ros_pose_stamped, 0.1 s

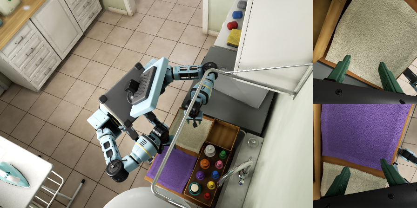R 428 -66 134, 16 0 -99, -75 -66 -12, 66. L 430 172 114, 2 -1 -100, -82 -57 -1, 60. Base. Camera 879 -318 1596, -43 25 -87, 72 68 -16
right_pose: {position: {x: 0.4279, y: -0.0658, z: 0.1338}, orientation: {x: -0.907, y: 0.414, z: -0.071, w: 0.032}}
right_gripper: {position: 0.0659}
left_pose: {position: {x: 0.4296, y: 0.1724, z: 0.1138}, orientation: {x: -0.885, y: 0.466, z: -0.013, w: 0.001}}
left_gripper: {position: 0.0605}
base: {forward: 0.0000, left: 0.0000, turn_left: 0.000}

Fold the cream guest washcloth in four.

right_pose: {position: {x: 0.4321, y: -0.0309, z: 0.1126}, orientation: {x: -0.878, y: 0.476, z: -0.051, w: 0.024}}
right_gripper: {position: 0.0619}
left_pose: {position: {x: 0.4144, y: 0.1894, z: 0.1011}, orientation: {x: -0.861, y: 0.509, z: -0.009, w: 0.001}}
base: {forward: 0.0002, left: -0.0002, turn_left: 0.000}
